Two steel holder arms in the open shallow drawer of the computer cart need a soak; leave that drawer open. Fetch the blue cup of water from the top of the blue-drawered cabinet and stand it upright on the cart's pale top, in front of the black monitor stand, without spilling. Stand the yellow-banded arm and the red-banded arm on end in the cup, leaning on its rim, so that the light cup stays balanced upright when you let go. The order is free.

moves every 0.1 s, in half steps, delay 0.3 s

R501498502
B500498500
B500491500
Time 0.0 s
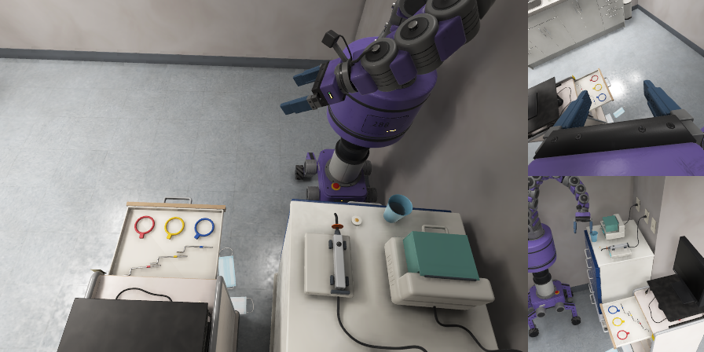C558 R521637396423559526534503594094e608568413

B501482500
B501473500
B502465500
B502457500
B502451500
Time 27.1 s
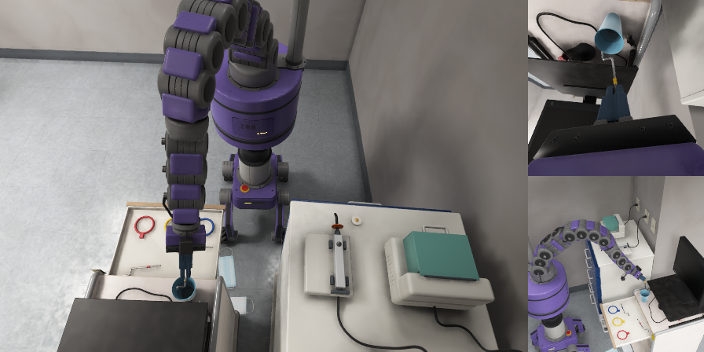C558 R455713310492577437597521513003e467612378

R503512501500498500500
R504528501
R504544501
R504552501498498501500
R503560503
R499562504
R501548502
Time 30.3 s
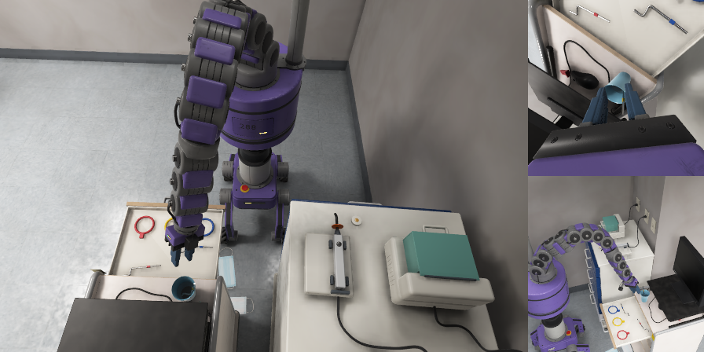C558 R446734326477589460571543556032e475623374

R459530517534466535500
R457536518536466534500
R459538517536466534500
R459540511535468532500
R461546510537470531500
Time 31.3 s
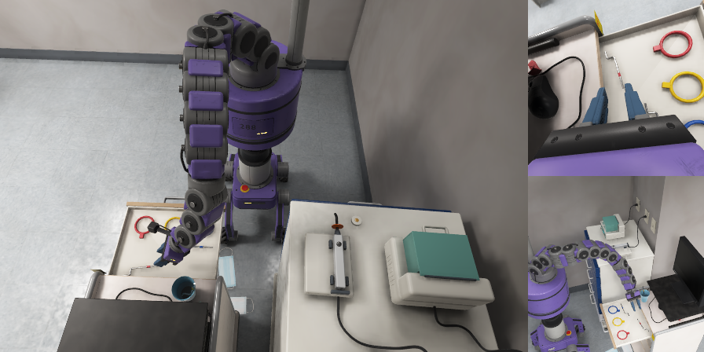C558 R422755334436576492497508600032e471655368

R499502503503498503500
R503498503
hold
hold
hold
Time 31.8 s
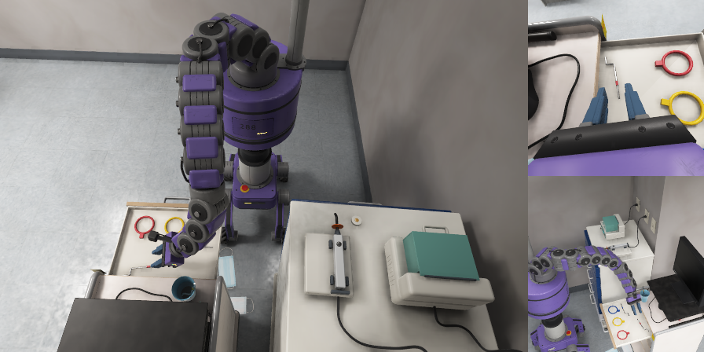C558 R419758334431572494490499599032e470661368

R501498504
hold
hold
R503498501
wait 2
R496508501498500501494
R490524502
R485538499
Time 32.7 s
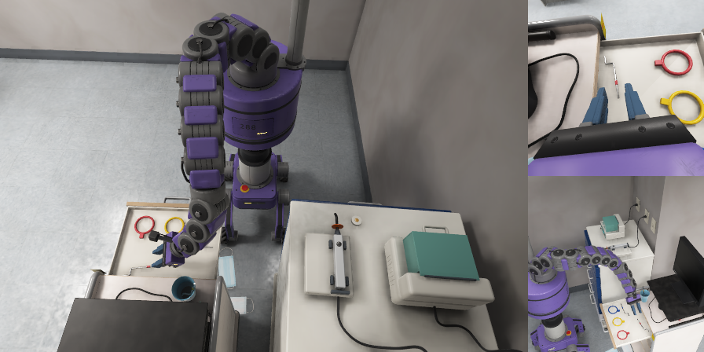C558 R420759334431572494490499600032e470662368

R482544496
R484542497
R492538503
R497524499
R500516500
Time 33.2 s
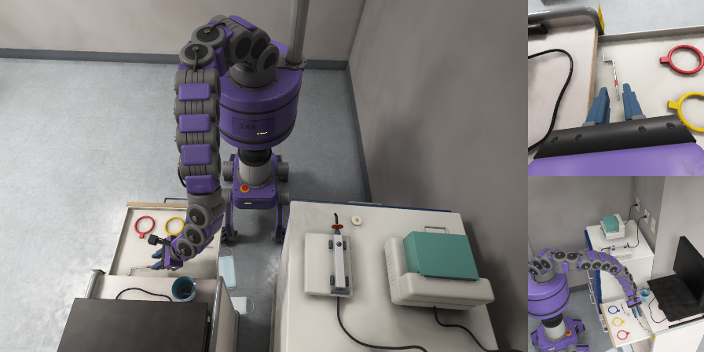C558 R416767333431572493490500600026e466670368

R503508501
hold
R501508502499498498474
hold
R501508502501500497500
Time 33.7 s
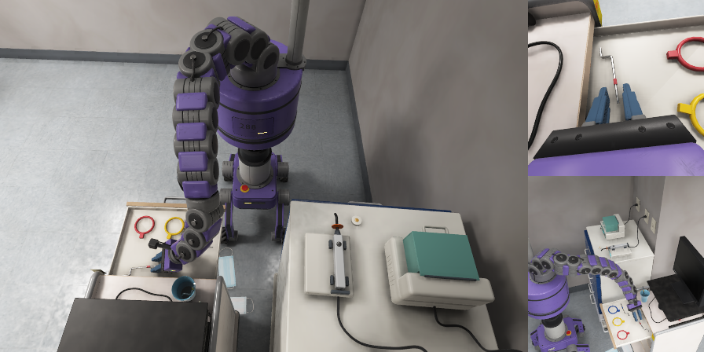C558 R415773333430571493490500600026e464677369

hold
hold
hold
hold
hold
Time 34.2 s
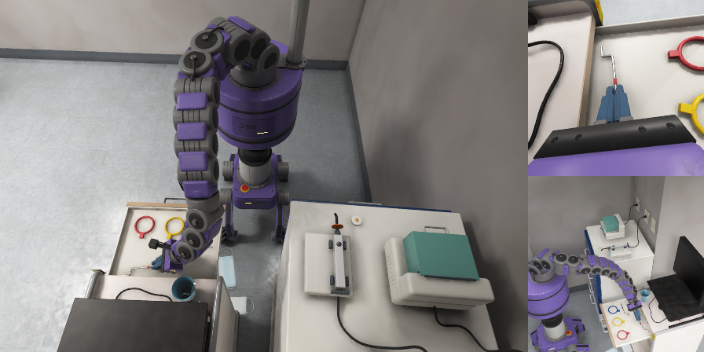C558 R415773333430571492490501599004e463677369

R500490513
R501468519
R499432515
R500408513497502499500
R506398504487510492500
R507402502473520484500
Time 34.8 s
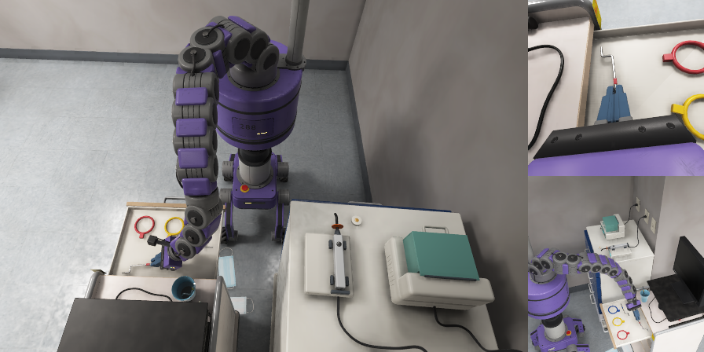C558 R415766335431572492490501599003e465669369

R509414497460526476500
R511428494451528471500
R511434490448530468500
R510434488445530467500
R511436490447528466500
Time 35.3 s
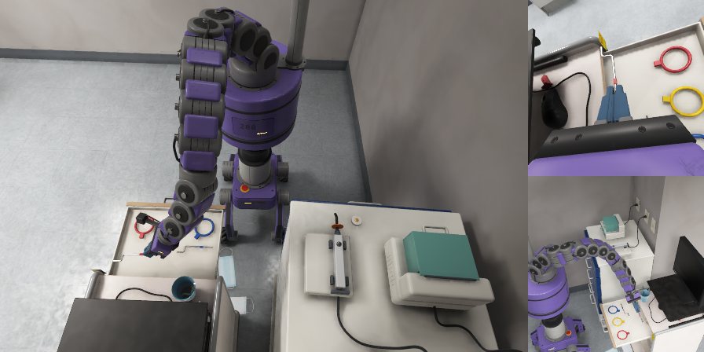C558 R417745335440578484505524597003e469646371

R511436490448526463500
R512438487451526460500
R515444488457524458500e479458514
R519450482460524455500
R521458482465524451500
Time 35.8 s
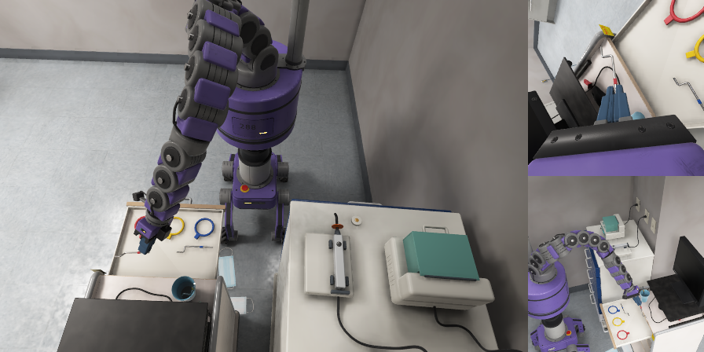C558 R420729332459581458542558570003e472631381

R524466478470524447500
R524472478475524443500
R528480477481522441500
R532484476486520437500
R533488473489520434500e440514511
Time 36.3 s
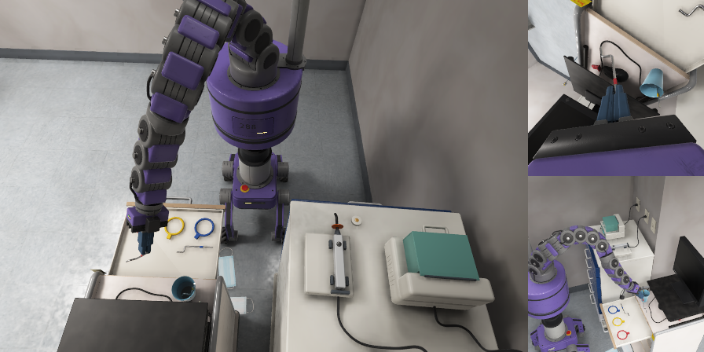C558 R424718326482578440579547538003e461618384

R531490474492522431500
R535494474496522429500
R533494473497522433500
R531492474498522435500
R525488474497520439500
